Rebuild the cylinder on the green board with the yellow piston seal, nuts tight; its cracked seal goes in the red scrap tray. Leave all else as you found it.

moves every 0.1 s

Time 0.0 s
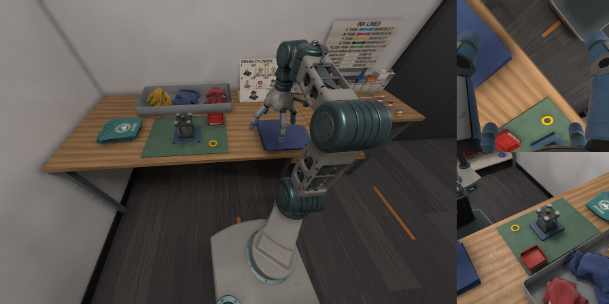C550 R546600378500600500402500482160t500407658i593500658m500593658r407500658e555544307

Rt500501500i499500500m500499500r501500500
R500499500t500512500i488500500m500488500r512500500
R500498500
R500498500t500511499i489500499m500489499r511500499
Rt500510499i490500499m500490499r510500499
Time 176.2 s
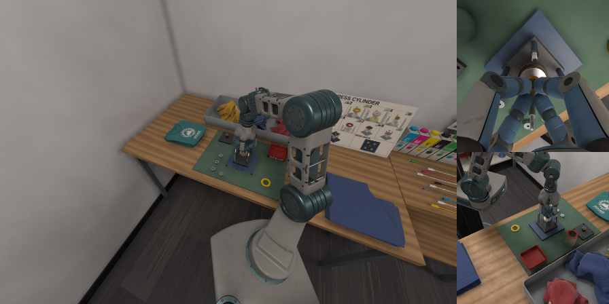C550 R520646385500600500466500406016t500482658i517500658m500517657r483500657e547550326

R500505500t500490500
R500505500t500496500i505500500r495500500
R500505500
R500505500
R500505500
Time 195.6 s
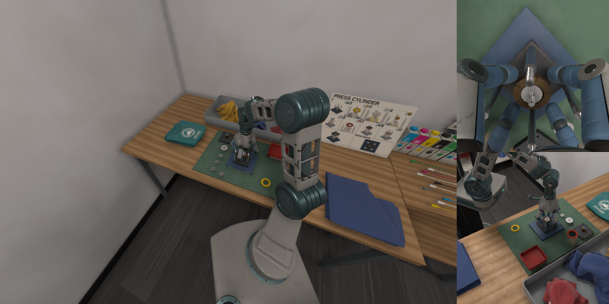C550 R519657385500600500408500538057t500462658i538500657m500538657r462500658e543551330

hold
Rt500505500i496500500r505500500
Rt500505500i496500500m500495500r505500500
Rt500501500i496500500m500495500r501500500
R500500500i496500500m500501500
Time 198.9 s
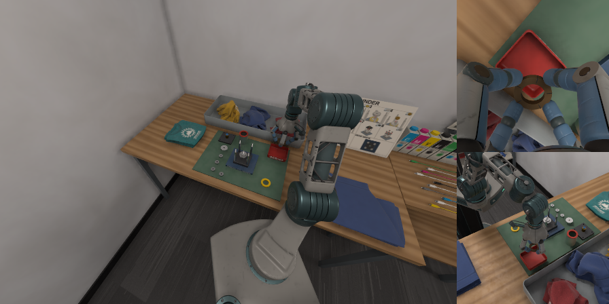C550 R574648400500600500408500538044t500469658i531500657m500532657r468500658e567555333

Re501501499
hold
hold
R501509499500520500500
R500518499500539500500
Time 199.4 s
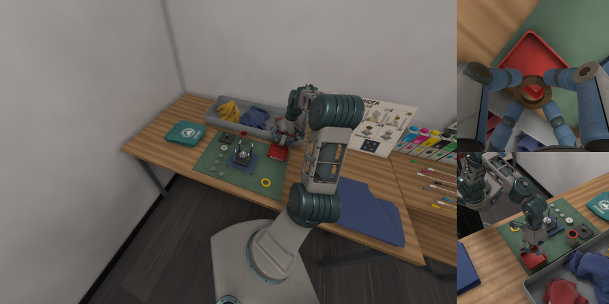C550 R574649400500600500412500548044t500469658i531500657m500532657r468500658e567555334

R499523500500546500500
R500523500500544500500
R501525499500532500500
R500527500501517500500
R500526500501506500500t500510496i486501494m499483493r517501493
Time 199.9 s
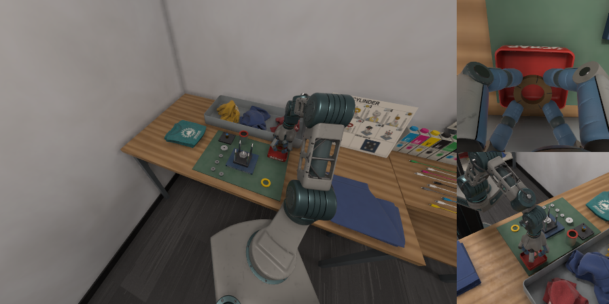C550 R574663400500600500459500591044t500469657i531500657m500532657r468500658e566558340

R500522500
R500515499
R500509500i486501495m499484494r517501494
R500506500
R500505500
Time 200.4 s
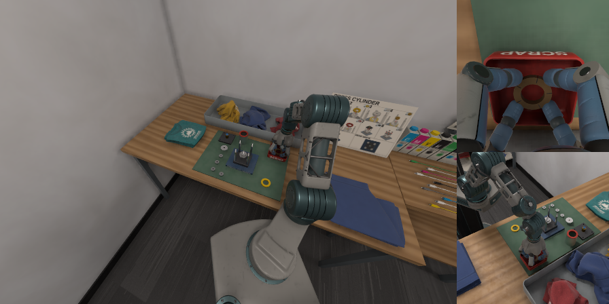C550 R574671400500600500460500592044t500469657i531500657m500532657r468500658e567561343

hold
R500501500
hold
Ri486501495m499484494r517501494
Ri486501495m499484494r517501494
Rt500505498i493501497m499492497r509501497
Rt500500499i501500500m500501500r500500499
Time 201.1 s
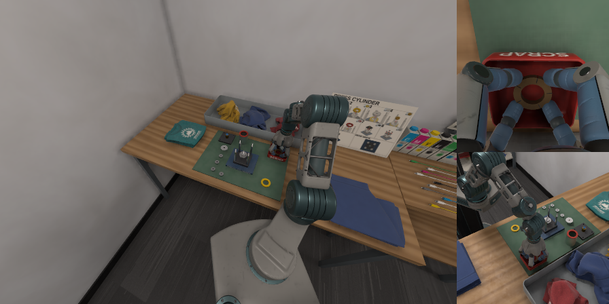C550 R574671400500600500460500592045t500468657i531500657m500532657r467500658e567561343

Rt500498500i502500500m500502500r498500500
Rt500496500i504500500m500504500r496500500
Rt500493500i507500500m500507500r493500500
Rt500493500m500506500
Rt500496500m500504500r496500500
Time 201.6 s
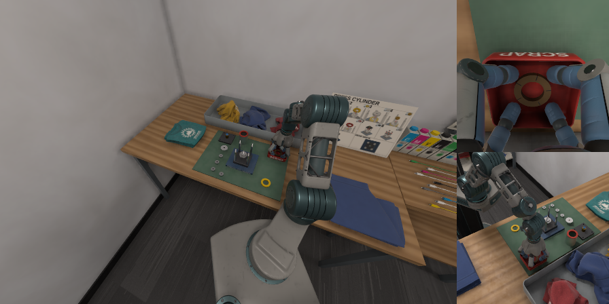C550 R574671400500600500460500592059t500461657i538500657m500539658r461500658e567561343

Rm500501500r499500500
R500494500
R500484500
R500477499
R500477500
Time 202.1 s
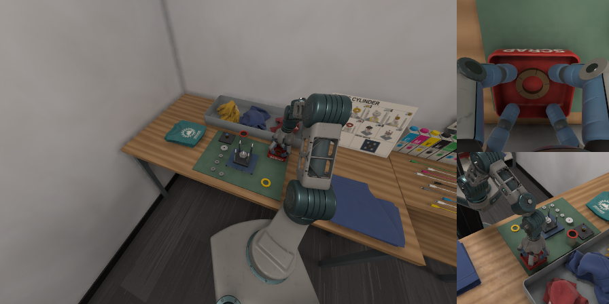C550 R574666400500600501460500592061t500460657i540500657m500540658r460500658e567559341

R500484500
R500493500
R500498500
hold
hold
R500496500t500511501i489500501m500488500r513500500
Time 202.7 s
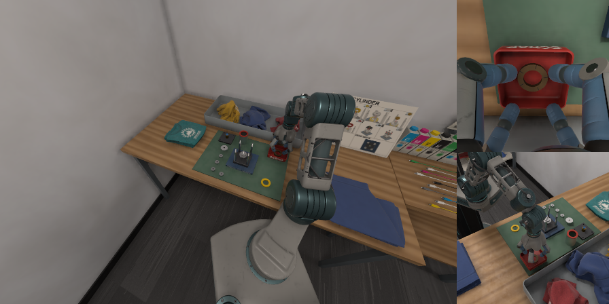C550 R574661400500600500460500592061t500460657i540500657m500540658r460500658e566557339

R499491499
R497487494500501500500t500508500i492500500m500492500r508500500
R493485485500503500500t500505498i493500498m500492498r508500498
R485489471499507500500t500502499i498500499m500499499r502500499
R478495459499511500500t500506498i492500497m500493497r508500497
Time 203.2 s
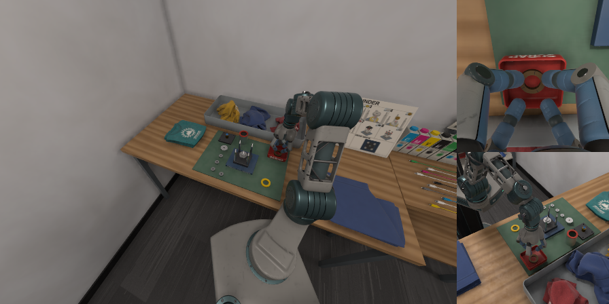C550 R571656393500600500465500594037t500472657i528500657m500528657r473500657e564552331

R475499452500513500500t500509497i487500495m500488495r513500495
R475499450500514501500t500511496i483500493m500483493r517500493
R475499449499514501500t500496502i505500502m500505502r495500502e497488459
R474499450499514501500i510500505m500510505
R475499451499513501500
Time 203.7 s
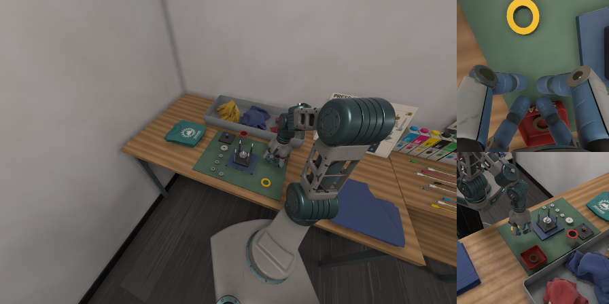C550 R558655367500600501489499599029t500475657i522500655m500523655r479500655e561545310

R476499455499513500500i505500502r494500502e503496462
R481499464499514500500e507499471
R487499473499513501500e508500480
R493499486499508501500
R498500495
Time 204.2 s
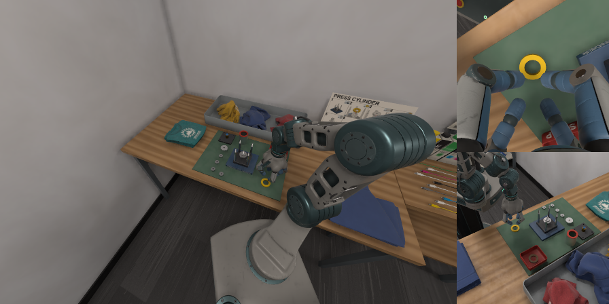C550 R549654350500600501511499599036t500472657i527500657m500527658r473500657e564544295

hold
hold
hold
hold
R499500501
hold
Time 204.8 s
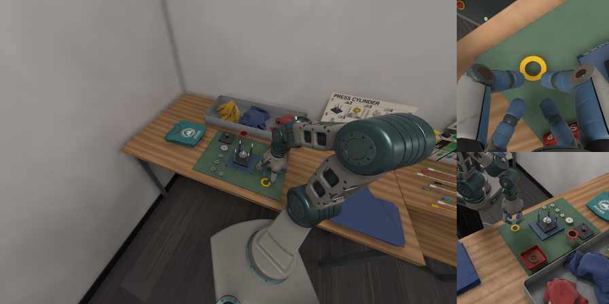C550 R549654350500600500511500599036t500472657i527500657m500527658r473500657e564544295

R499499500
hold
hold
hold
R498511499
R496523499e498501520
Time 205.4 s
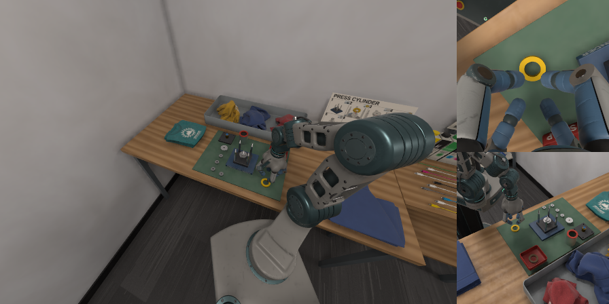C550 R549656350500600500511500599036t500472657i527500657m500528658r473500657e563544297

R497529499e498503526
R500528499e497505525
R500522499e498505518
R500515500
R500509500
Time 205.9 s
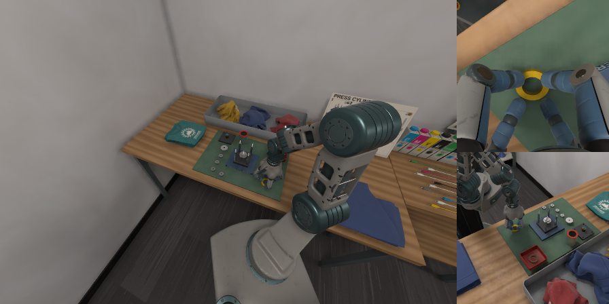C550 R548668349500600500511500599036t500472657i527500657m500528658r473500657e562546308

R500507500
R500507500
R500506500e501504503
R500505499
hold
